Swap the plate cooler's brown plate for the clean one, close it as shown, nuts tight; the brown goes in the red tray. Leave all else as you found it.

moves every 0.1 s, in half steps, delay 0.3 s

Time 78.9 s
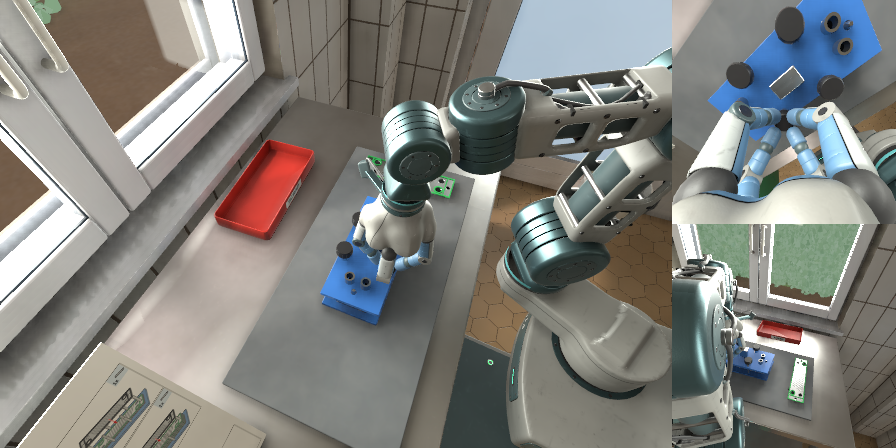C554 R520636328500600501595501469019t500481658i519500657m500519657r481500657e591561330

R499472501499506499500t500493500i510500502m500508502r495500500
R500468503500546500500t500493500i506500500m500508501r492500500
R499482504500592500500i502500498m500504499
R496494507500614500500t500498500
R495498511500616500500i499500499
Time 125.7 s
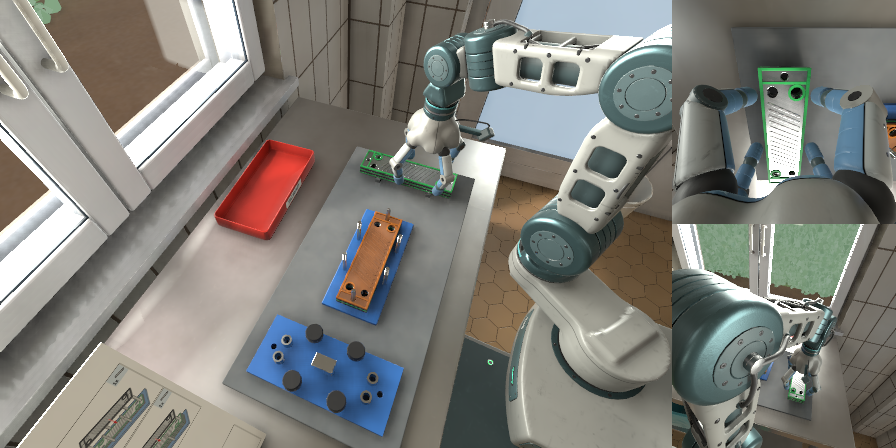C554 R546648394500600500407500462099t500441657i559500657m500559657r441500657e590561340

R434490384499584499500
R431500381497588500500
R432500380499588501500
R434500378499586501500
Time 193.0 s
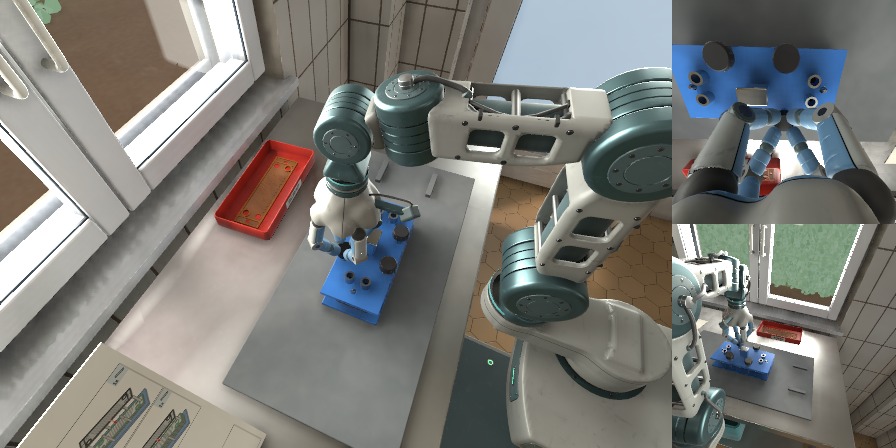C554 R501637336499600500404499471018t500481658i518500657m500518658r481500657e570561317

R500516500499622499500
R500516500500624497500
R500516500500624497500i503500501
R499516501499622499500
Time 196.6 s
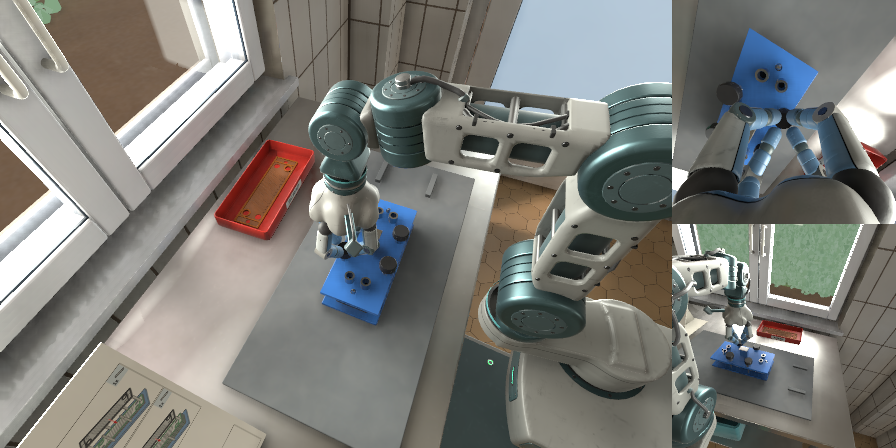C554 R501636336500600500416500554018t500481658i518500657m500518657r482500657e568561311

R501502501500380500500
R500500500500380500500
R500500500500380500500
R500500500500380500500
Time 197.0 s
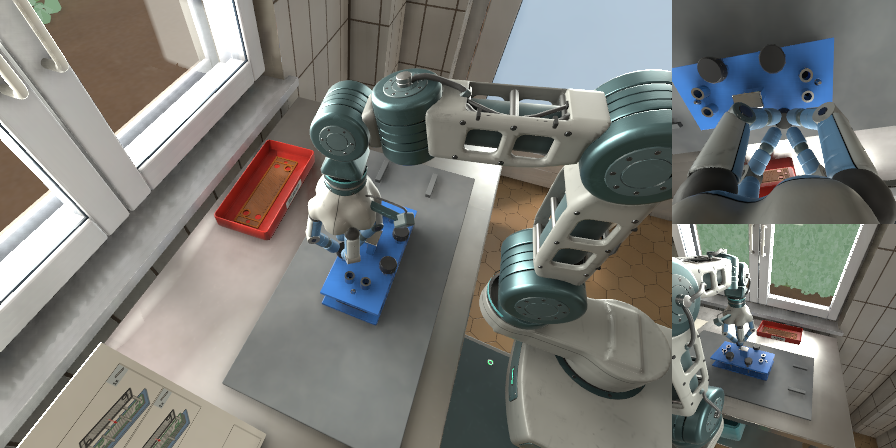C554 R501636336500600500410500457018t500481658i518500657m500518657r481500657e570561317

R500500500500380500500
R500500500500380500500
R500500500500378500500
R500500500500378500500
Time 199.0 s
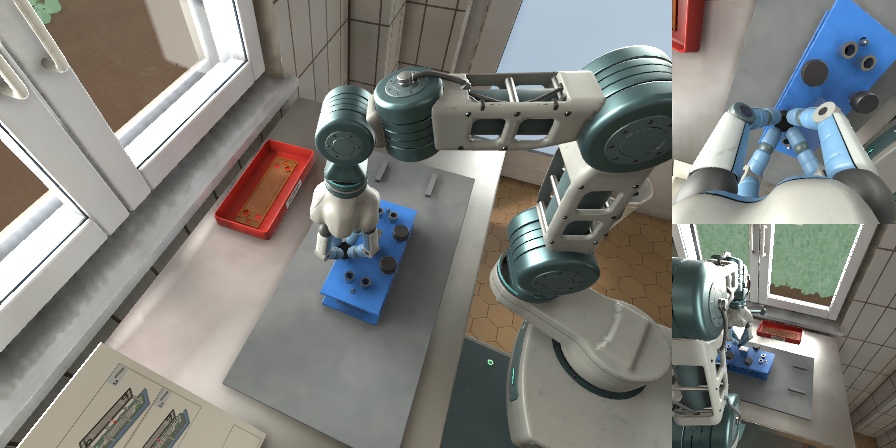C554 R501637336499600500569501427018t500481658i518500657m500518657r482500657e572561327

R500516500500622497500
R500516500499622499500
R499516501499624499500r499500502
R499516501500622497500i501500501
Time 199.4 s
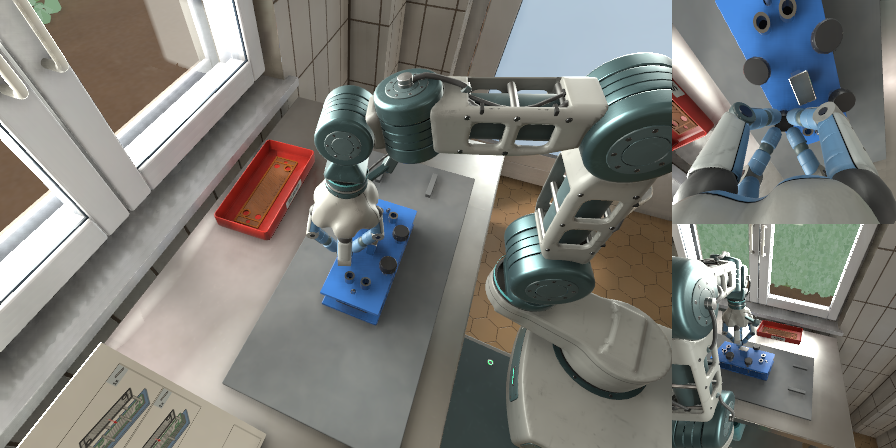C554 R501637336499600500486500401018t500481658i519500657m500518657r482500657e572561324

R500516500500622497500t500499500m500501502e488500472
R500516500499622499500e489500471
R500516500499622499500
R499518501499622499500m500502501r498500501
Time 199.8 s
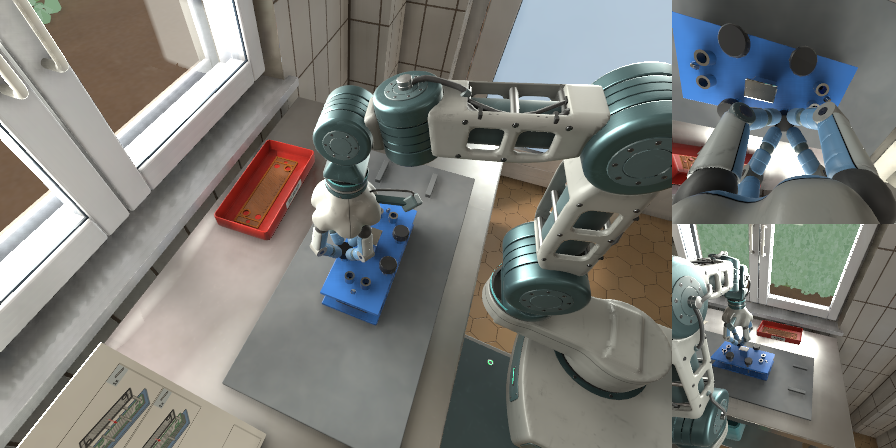C554 R501637336499600500414500450018t500481658i519500657m500518657r482500658e571561319

R499518501499622499500
R500518500499624499500
R500518500499624499500
R499518501499622499500
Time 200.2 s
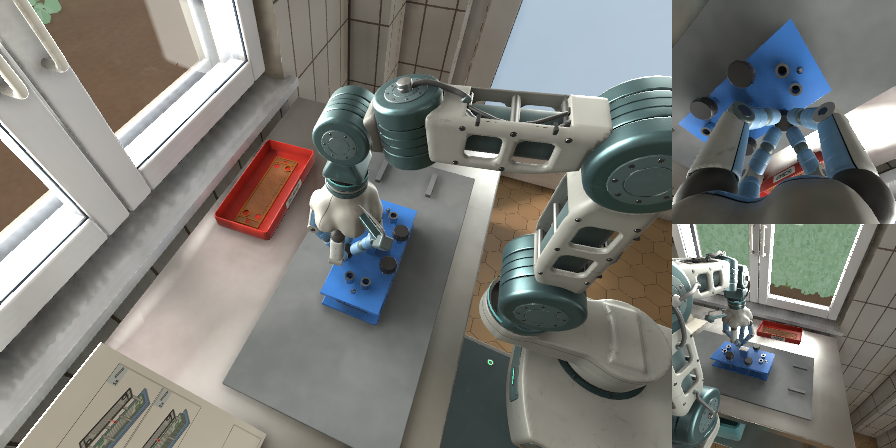C554 R501637336499600500412499547018t500481657i519500657m500518658r482500658e569561313

R499518501499622499500t500501500
R499518501499622499500r498500501
R499518501499622499500m500503501
R500518500499622499500r498500501
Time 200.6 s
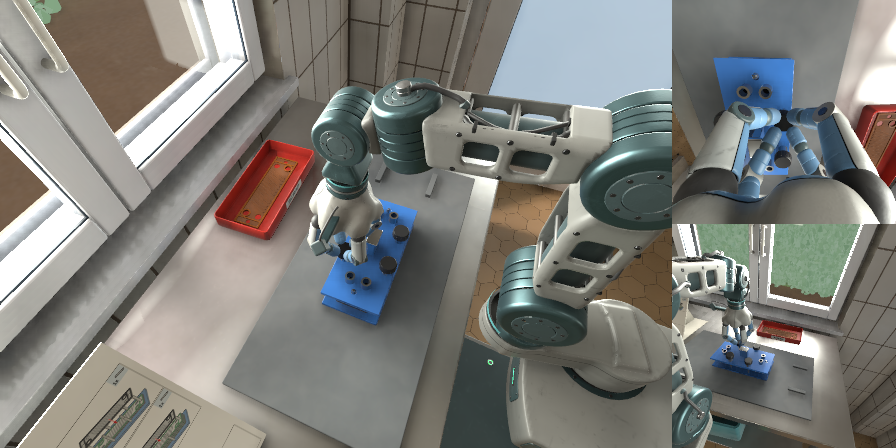C554 R501637336499600500471499596018t500481657i519500657m500518657r482500657e567561309

R500518500499622499500i501500501
R500518500499622499500
R500518500499624499500
R500518500500624500500
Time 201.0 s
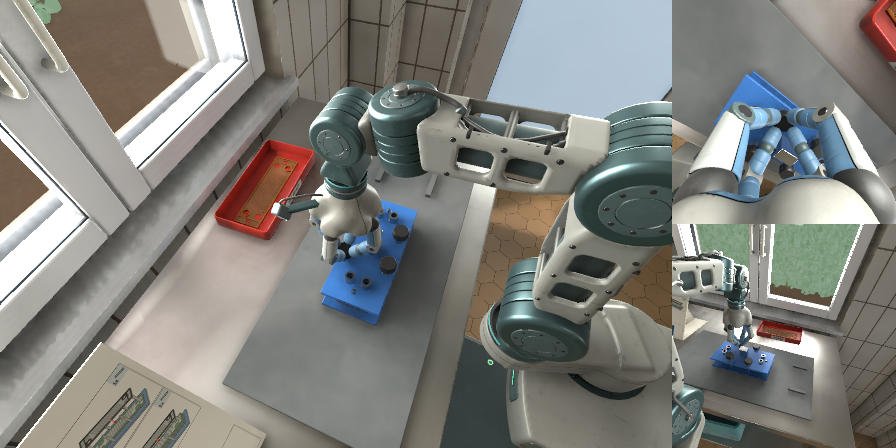C554 R501637336499600500557500582018t500481657i519500657m500519657r481500657e565561305

R500518500500622500500
R500518500499614499500
R500518500499572499500
R500518500500528497500m500503502
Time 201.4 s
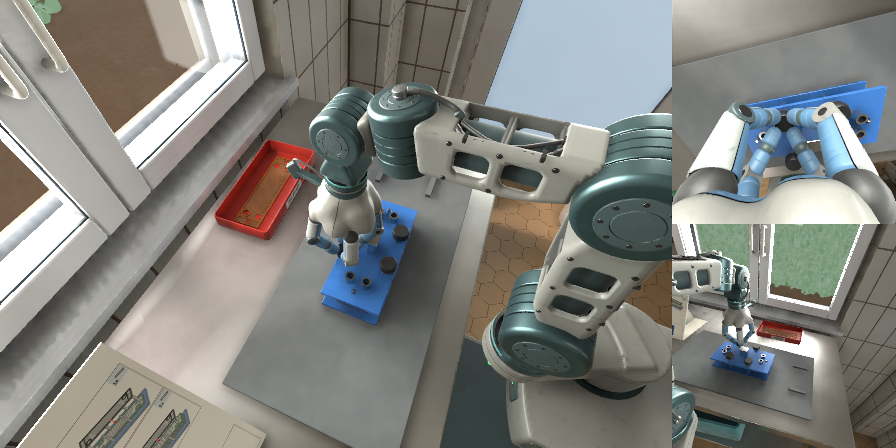C554 R501637336499600500600501506018t500481657i519500657m500519657r481500657e564561301

hold
hold
R500490500t500497500i505500501m500506502r494500501
R500466500500492500500t500500501i502500501m500503502r497500502
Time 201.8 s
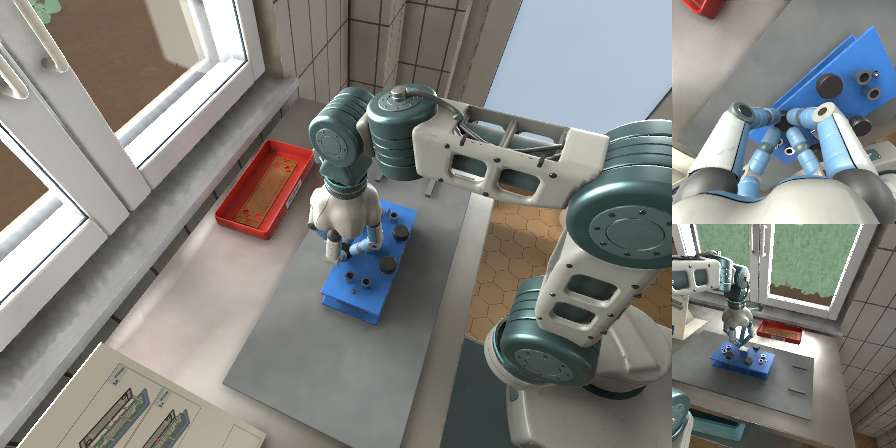C554 R501637336500600500593500464018t500481657i519500657m500519657r481500657e563561300

R500462500500452500500t500501500m500500501r500500501
R503476500500408500500i498500499m500497499r503500499
R503494500500388500500i498500499
R506500497500384500500r502500499
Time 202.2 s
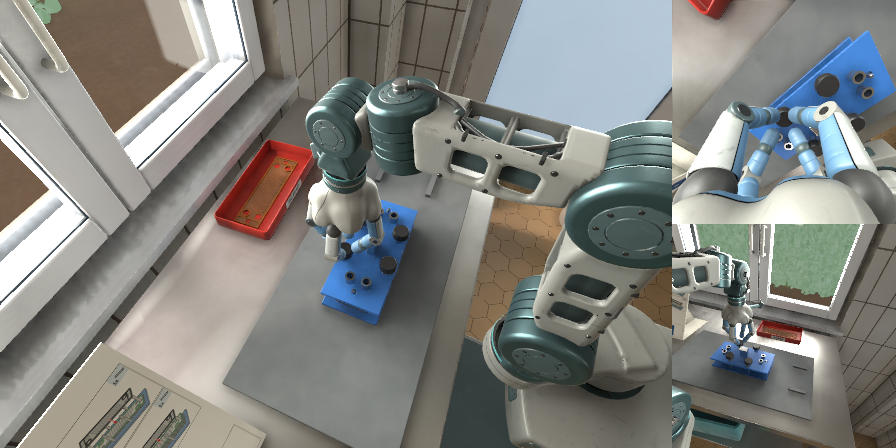C554 R501633336500600500595500470023t500480658i521500658m500522659r478500659e563561300

R508500497500384500500m500499499
R510500498500384500500
R511500497500384500500
R513500495499384499500
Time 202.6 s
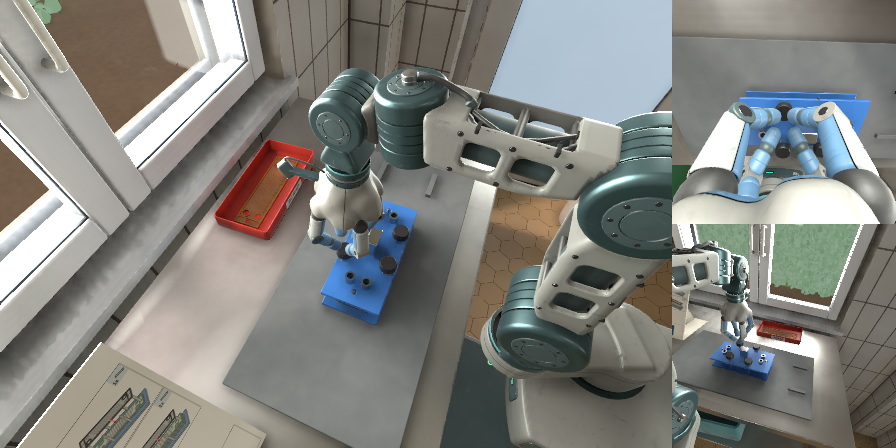C554 R502631335500600501587500550019t500481658i520500658m500520658r481500658e566561302

R514500494499384499500
R514502494500384500500
R514500494500384500500
R517500494500384500500
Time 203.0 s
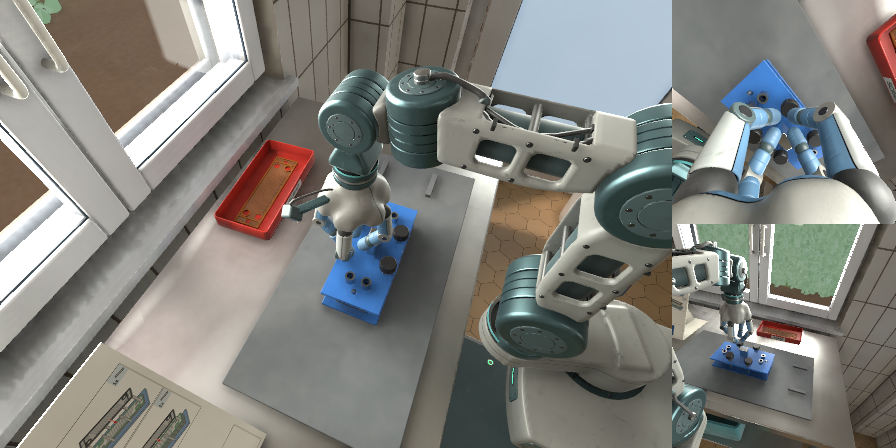C554 R505631334500600500508500600019t500481658i519500658m500519657r481500658e571560305

R517500494499384499500
R517500494500384500500
R515502493500384500500
R518500493500384500500
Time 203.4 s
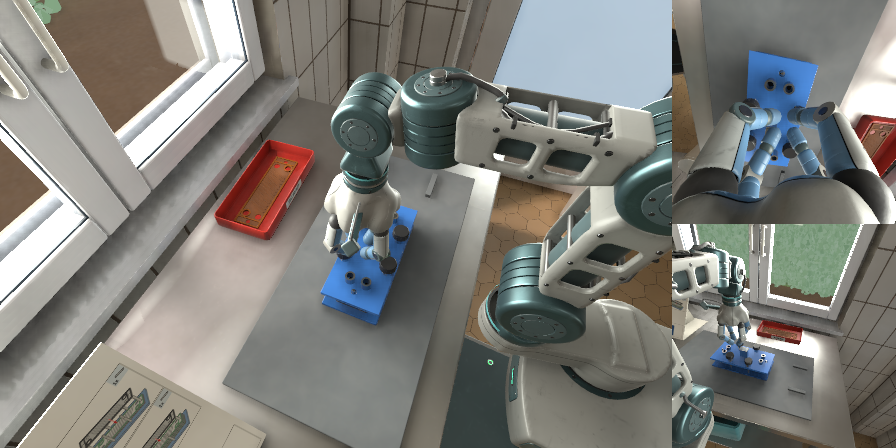C554 R508631333500600500429500570019t500481658i519500658m500519657r481500658e576560308

R518500493500384497500
R517500494501384499500
R515500493500384500500
R517500494499384499500
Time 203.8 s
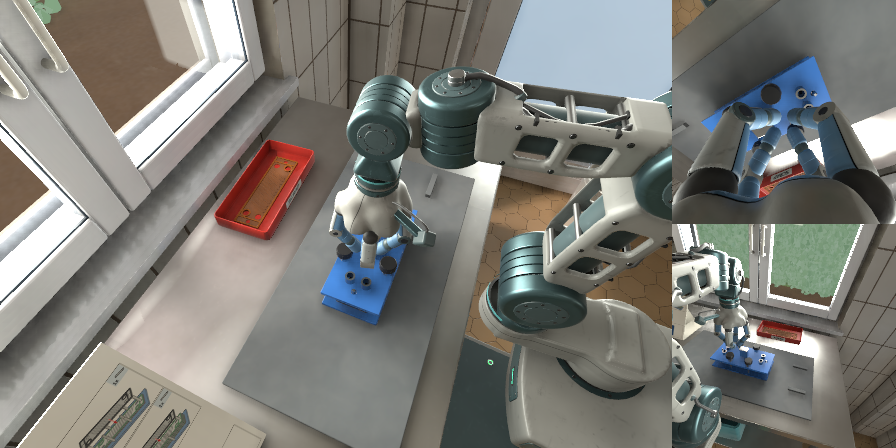C554 R512631332499600500400499502019t500481658i519500658m500519657r481500658e581561311

R517500494499384499500
R514500494500384500500
R514500494500384500500
R514500494500384500500
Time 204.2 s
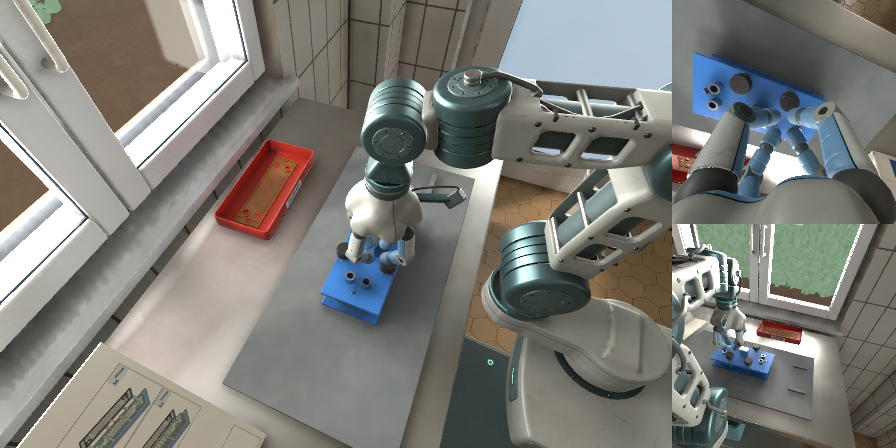C554 R516631330500600500443500418019t500481658i519500658m500519657r481500658e586561317

R513500495500386500500
R510500496500386500500
R508500497500384500500
R507500498500386500500
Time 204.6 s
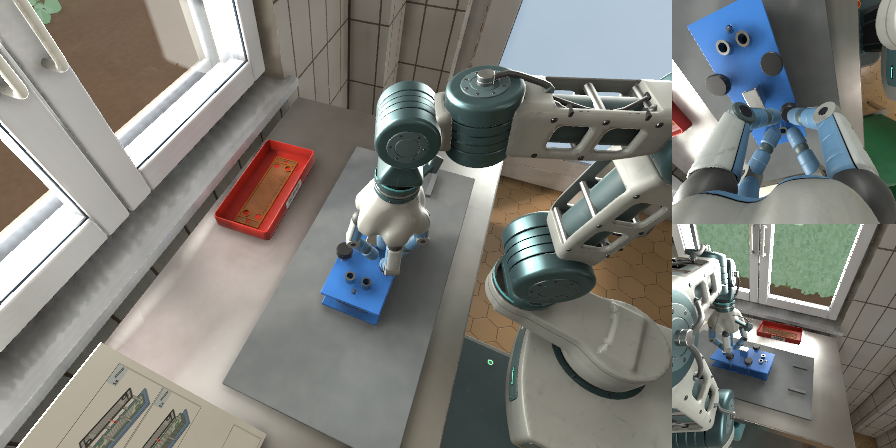C554 R518631329500600500515500401019t500481658i519500658m500519657r481500658e589561322

R504500498500406500500
R501500499500430500500
R500500500500460500500
hold
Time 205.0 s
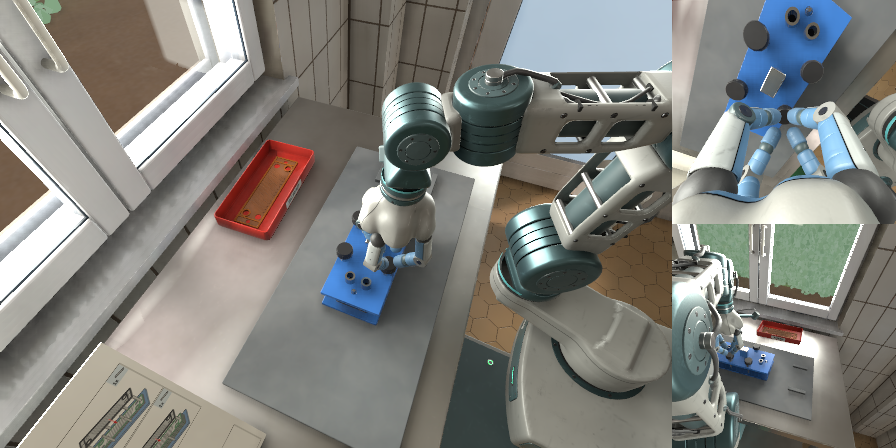C554 R520631328500600500583500445019t500481658i519500658m500519657r481500658e592561326

hold
hold
hold
R501516499
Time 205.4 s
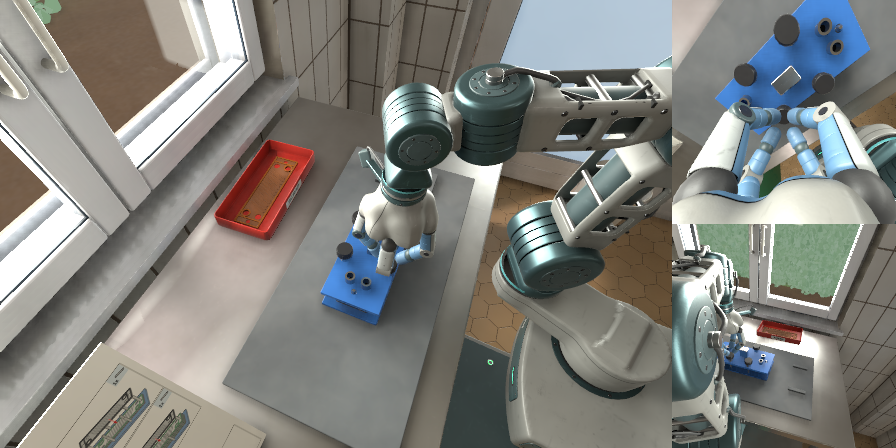C554 R520631328500600500594500467019t500481658i519500658m500519657r481500658e592561328

R501532499
R500534500
R500526500500508500500
R500516500500550500500
R500514500500596500500i499500500
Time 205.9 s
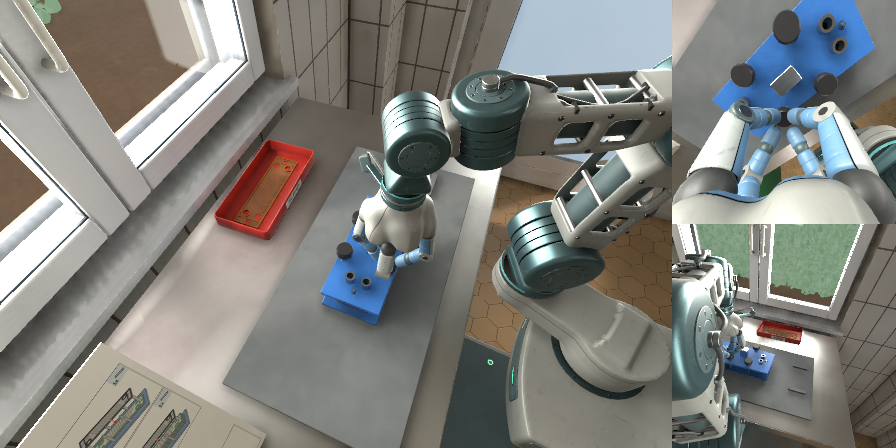C554 R520635328500600500594500467019t500481658i519500658m500519657r481500658e592561328

R500514500499618499500
R500514500499622499500
R500514500499622499500m500500501
R500514500500622497500
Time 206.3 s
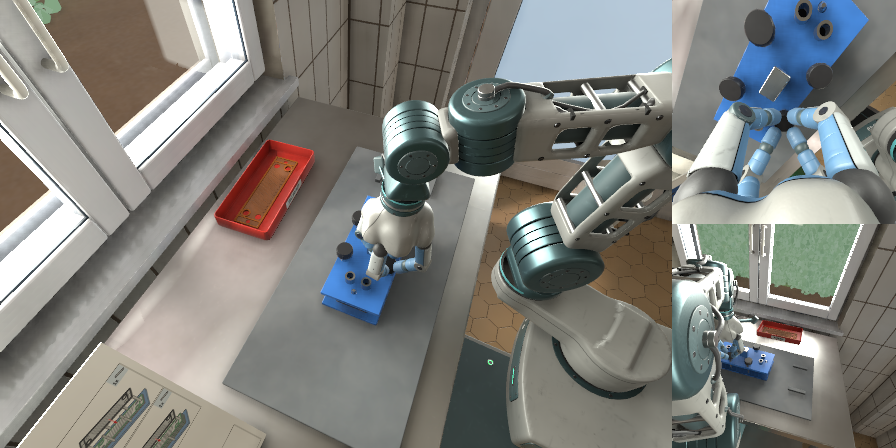C554 R520637328499600500577501436018t500482657i519500657m500519657r481500657e592561327

R500514500500622497500
R500514500499622499500
R500514500499622499500t500499501m500500501
R500514500500622497500e491502463
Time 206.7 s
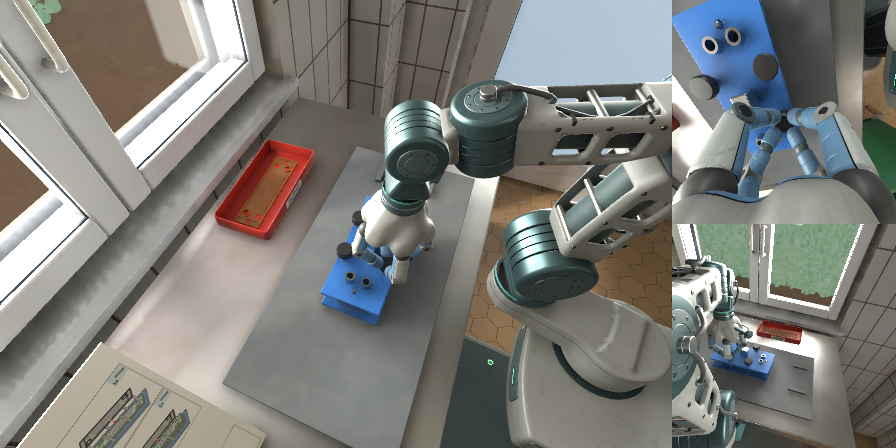C554 R520637328500600500487500401018t500481657i519500657m500519657r481500657e591561321

R500514500500622497500
R500514500499622499500i498500500
R500514500499622499500
R500514500499622499500
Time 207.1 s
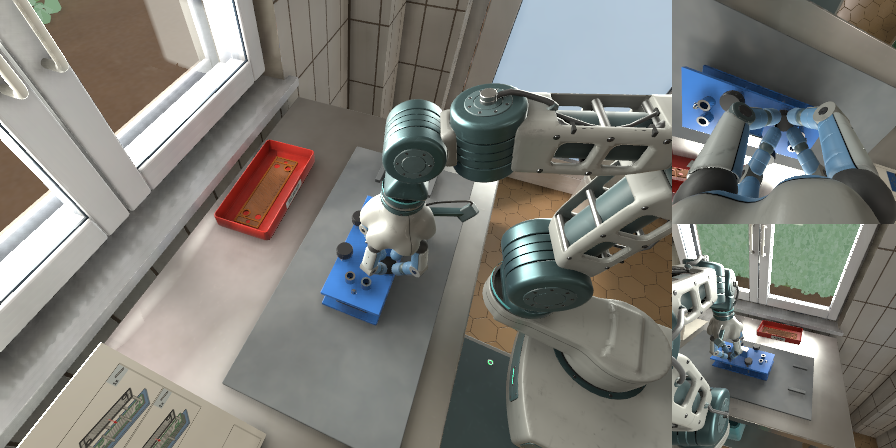C554 R520637328499600500421500439018t500481657i519500657m500519658r481500657e590562316

R500516500500622497500
R500516500500624497500
R500514500500624500500
R500514500500622500500
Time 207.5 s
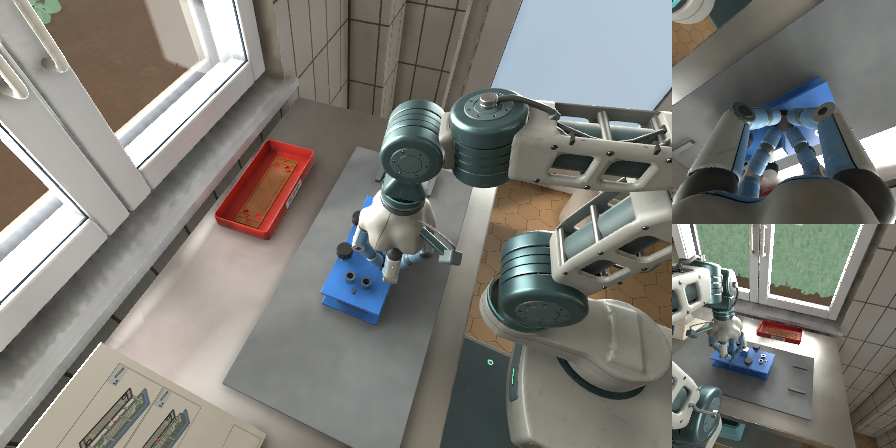C554 R520637328499600500403499524019t500481658i519500658m500519658r481500657e589562308

R500516500499622499500
R500514500499622499500
R500514500499622499500r501500501
R500516500500622500500
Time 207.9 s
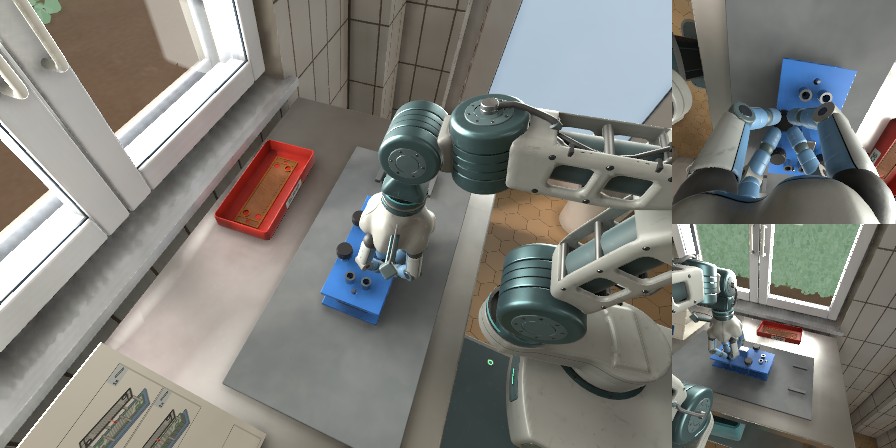C554 R520637328499600500459499591019t500481658i519500658m500519658r481500657e587562301

R500516500501622499500m500500499
R500514500500622497500t500500501
R500514500499622499500t500501500
R500516500500624500500t500499500m500499500
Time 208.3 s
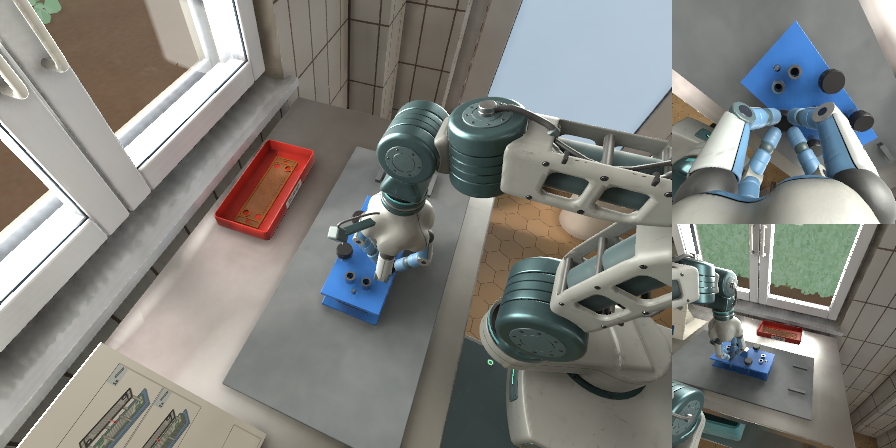C554 R520637328499600500546500589019t500481658i519500658m500519658r481500658e584562295

R500516500500624500500t500499500r501500500
R500514500499614499500m500499501
R500514500499572499500
Rt500501500i498500499r501500499
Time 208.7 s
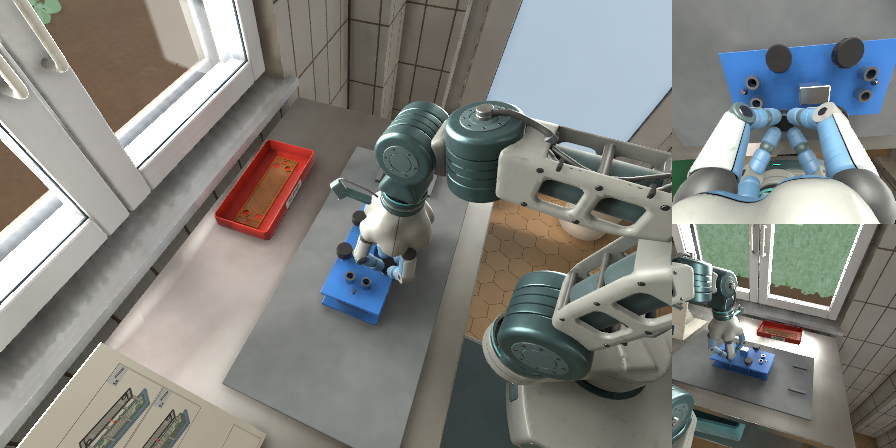C554 R520637328499600500598501519019t500481658i519500658m500519657r481500658e581561290

R500514500501506499500
hold
Ri497500500
R500512500t500497500i501500500m500503500r497500500
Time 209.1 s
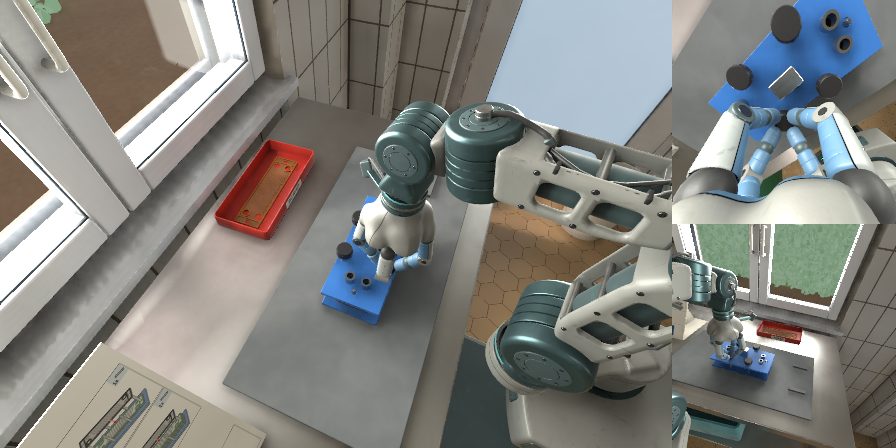C554 R520637328499600500594501466019t500481657i519500658m500519658r481500658e579561288

R500502500499500499500t500496500
R500490500499492499500t500496500i502500499m500504500r497500500
R500488500500450500500
R500494500500406500500i502500500m500501500
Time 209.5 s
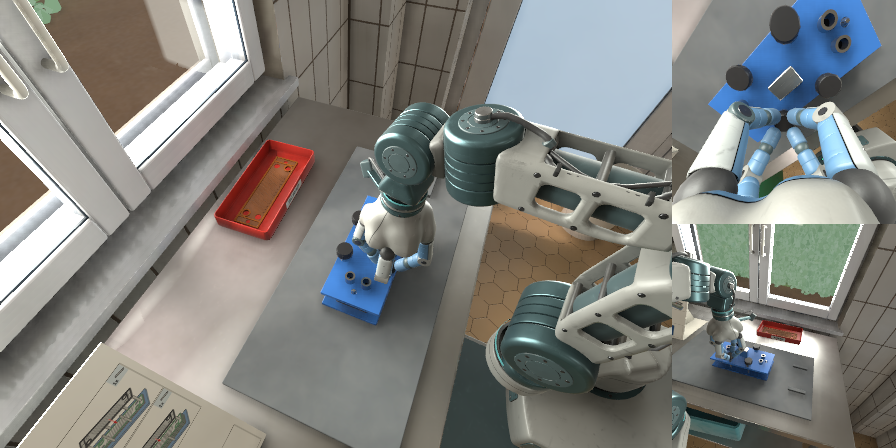C554 R520637328500600500594500465022t500479657i520500657m500520657r479500657e579561288

R501500501500384500500t500501500
R499500501500380500500m500499500
R500500500500380500500
R500500500500380500500t500503500i497500500m500496500r504500500
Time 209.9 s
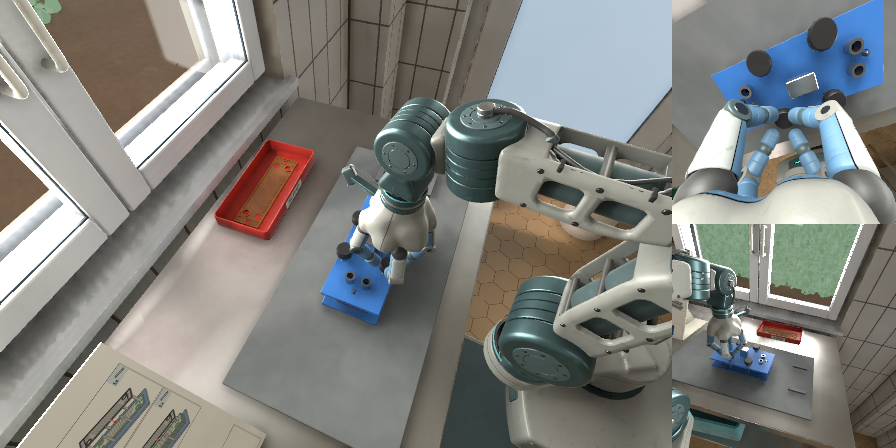C554 R520635328500600500599500511027t500477657i521500657m500523658r478500657e580561289

R501500501500378500500t500507497i490500495m500489495r511500495
R501500501500378500500t500503500i497500500m500497500r503500500
R500502500499380499500t500508497i488500495m500487494r512500495
R500500500499380499500t500498501i503500502m500503502r497500502
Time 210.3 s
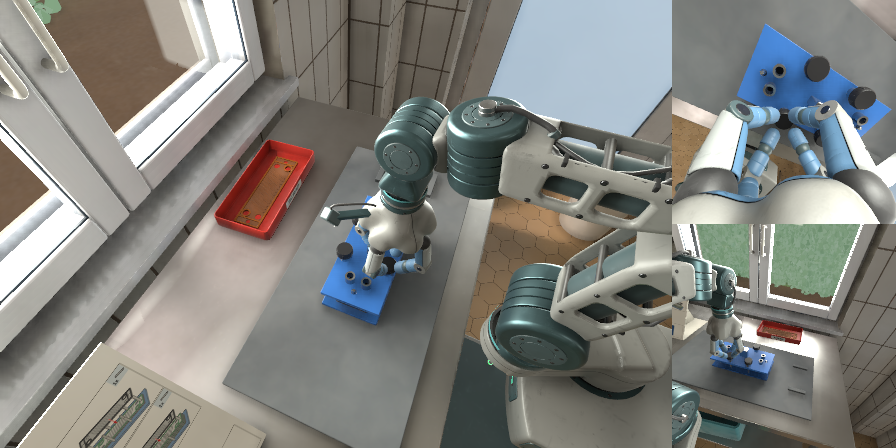C554 R520635328500600500553500585022t500480657i520500657m500520658r480500657e583562293

R500500500500380500500i504500502r496500502
R500500500500380500500t500496502i506500503
R500500500500380500500
R499502501500380500500e514500541
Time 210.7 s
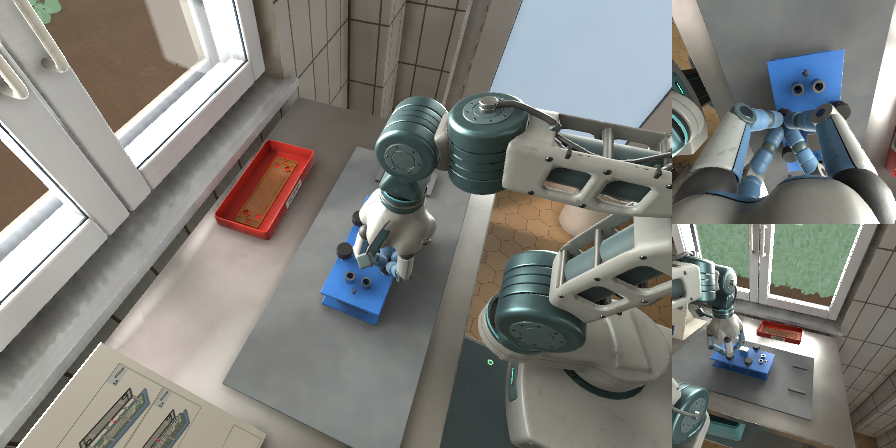C554 R520635328500600500466500594011t500484656i514500655m500514655r486500655e586562299

R501500501500380500500
R501500501499380499500
R500500500499380499500
R499500499500380500500
